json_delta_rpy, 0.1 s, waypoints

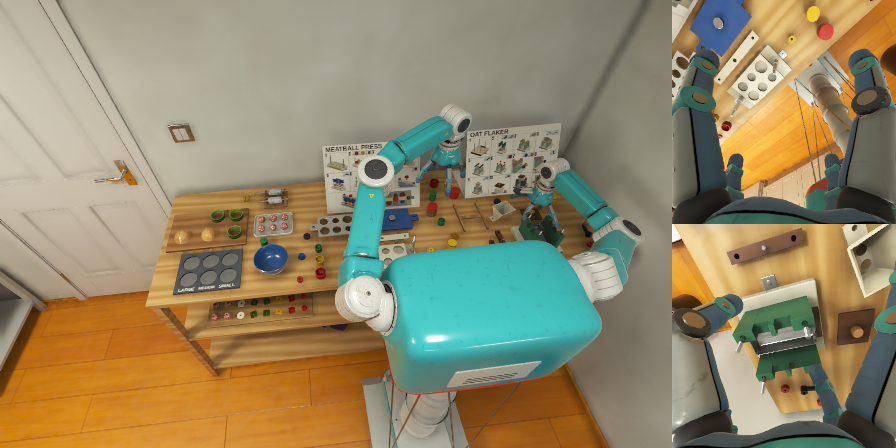R 486 -469 162, -2 -2 -100, 48 -88 1, 84, tips 0 -53 123, 96 0 108, 0 45 123, -96 0 109. L 468 -56 418, 0 0 -100, 0 -100 0, 126, tips 0 73 123, 73 0 123, 0 -73 123, -73 0 123. Base. Camera -356 347 1211, 65 -5 -76, -11 -99 -4

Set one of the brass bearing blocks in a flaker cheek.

{"right": {"position": {"x": 21.4, "y": 98.2, "z": 0.0}, "rotation": {"roll": 1.0, "pitch": 0.0, "yaw": 27.8}, "grip": 0.45, "thumb": {"thumb_x": 0.0, "thumb_y": 12.2, "thumb_z": 0.1}, "index": {"index_x": 0.3, "index_y": 0.0, "index_z": -0.3}, "middle": {"middle_x": 0.0, "middle_y": -17.8, "middle_z": 0.1}, "ring": {"ring_x": 0.0, "ring_y": 0.0, "ring_z": 0.2}}, "left": {"position": {"x": 0.1, "y": 0.1, "z": 0.5}, "rotation": {"roll": -0.1, "pitch": 0.0, "yaw": 0.0}}, "base": {"forward": 0.2, "left": -0.1, "turn_left": 0.1}}
